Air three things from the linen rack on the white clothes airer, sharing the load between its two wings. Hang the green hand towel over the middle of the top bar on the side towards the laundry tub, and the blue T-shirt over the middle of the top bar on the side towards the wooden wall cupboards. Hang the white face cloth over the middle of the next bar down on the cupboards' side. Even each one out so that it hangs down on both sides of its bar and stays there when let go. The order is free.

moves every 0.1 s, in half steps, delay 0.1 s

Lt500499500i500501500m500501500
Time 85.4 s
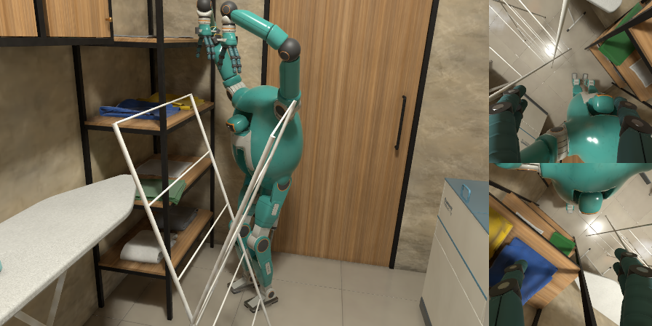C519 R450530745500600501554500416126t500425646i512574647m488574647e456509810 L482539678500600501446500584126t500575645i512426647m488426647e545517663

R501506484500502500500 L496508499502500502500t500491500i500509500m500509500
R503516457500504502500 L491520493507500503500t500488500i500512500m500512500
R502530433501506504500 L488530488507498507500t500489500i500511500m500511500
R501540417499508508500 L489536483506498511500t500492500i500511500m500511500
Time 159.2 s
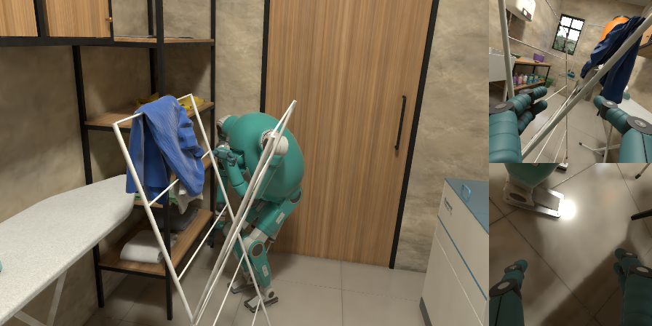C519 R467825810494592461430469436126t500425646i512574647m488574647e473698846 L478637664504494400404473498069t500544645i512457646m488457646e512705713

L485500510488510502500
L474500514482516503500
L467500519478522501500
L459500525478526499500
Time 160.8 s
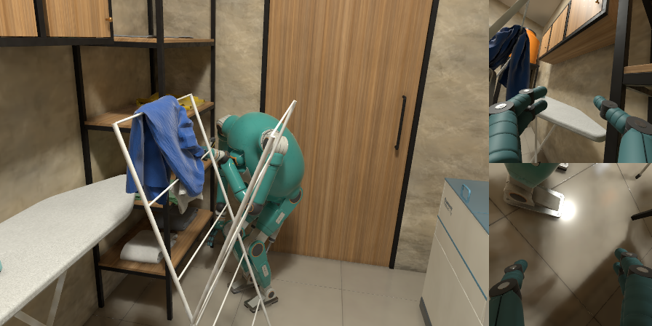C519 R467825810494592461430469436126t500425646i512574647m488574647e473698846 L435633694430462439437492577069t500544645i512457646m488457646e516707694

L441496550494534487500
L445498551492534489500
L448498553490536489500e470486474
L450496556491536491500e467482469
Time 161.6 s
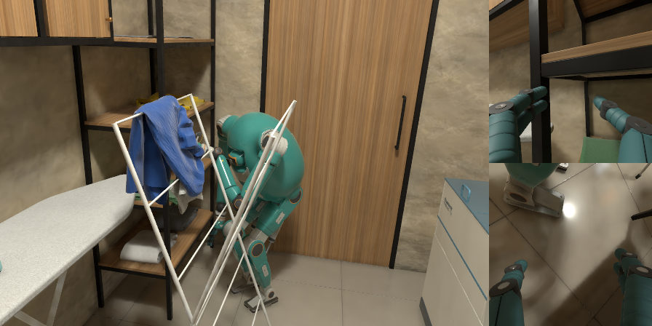C519 R467825810494592462430469436126t500425646i512574647m488574647e473698846 L411632719405470488484510598070t500544645i512457646m488457646e502700683

L432528541486534490500e467462446
L445526527489524494500e475470457
L475512510495512497500e489484479
hold
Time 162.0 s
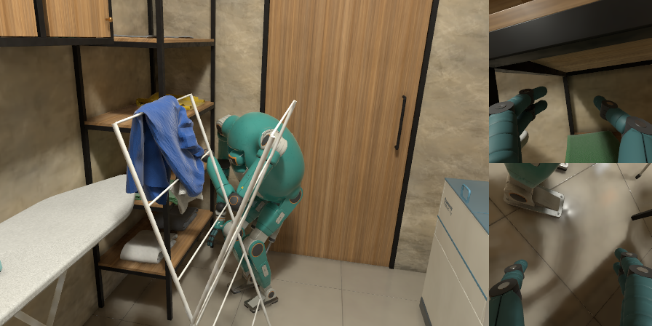C519 R467825810495592461430469436126t500425646i512574647m488574647e473698846 L399637727404474509504519598070t500544645i512457646m488457646e495693674

hold
L494504503498502498500
L468522517493510493500
L440544534485520484500e465460469
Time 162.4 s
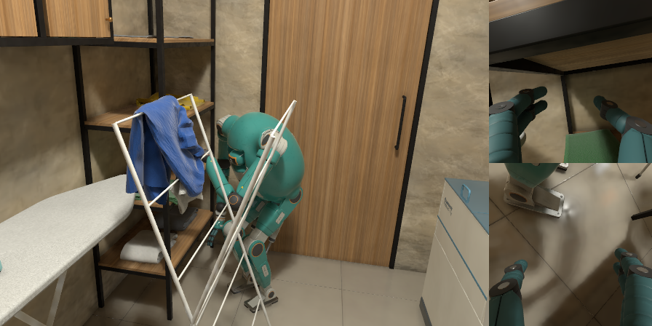C519 R467825810494592462430469436126t500425646i512574647m488574647e473698846 L398638728404476512507520598070t500544645i512457646m488457646e495692673

L433560541484524478500e456448462
L442566542486522474500e457446468
L454572544487522472500e458448480
L464572544489520469500e461448484
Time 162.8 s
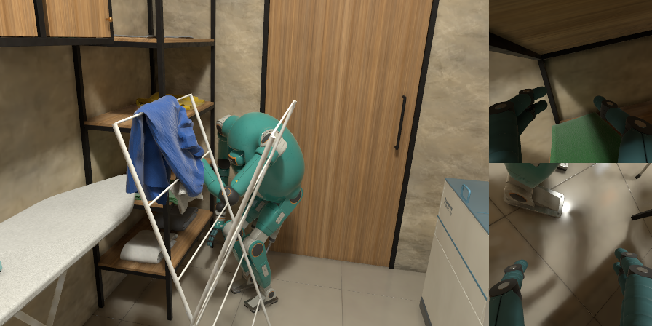C519 R467825810494592462430469436126t500425646i512574647m488574647e473698846 L385651737405494529527527592070t500544645i512457646m488457646e487683667

L473570545489518469500
L480564544489518467500
L488558538489518467500
L493552531489514467500
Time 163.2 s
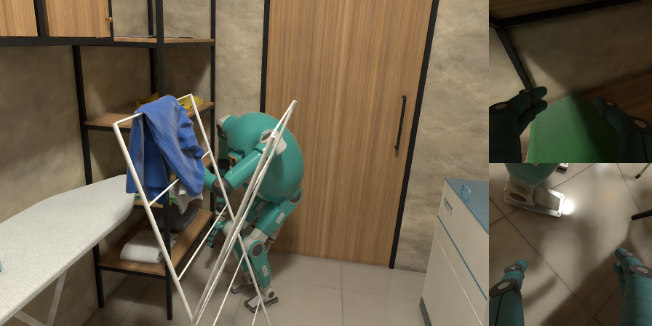C519 R467825810495592462430469436126t500425646i512574647m488574647e473698846 L380668747412521543547526584070t500544645i512457646m488457646e476669665

L497548523489512465500e461432496
L502544516488508463500e463430496
L507542505488504463500e469436499
L512540498487502466500
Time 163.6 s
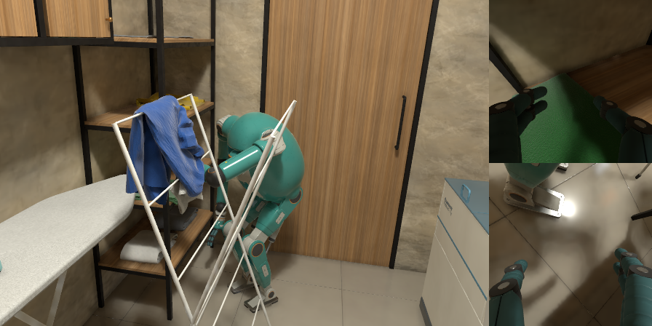C519 R467826810495592461430469436126t500425646i512574647m488574647e473698846 L380678751422543545557520580070t500544645i512457646m488457646e470659665

L513536492487500466500
L515536490486496464500
L519532491487494466500
L521530489485492468500
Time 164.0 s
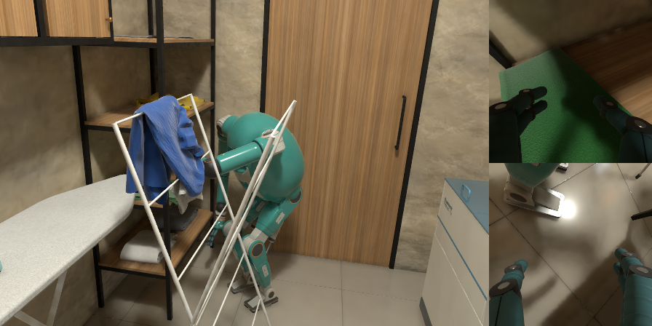C519 R467825810495592462430469436126t500425646i512574647m488574647e473698846 L384687748437568537560512579070t500544645i512457646m488457646e465647667

L520528487483492468500e483468521
L522526488483492470500e483470523
L522522488486492474500
L523518490488494478500
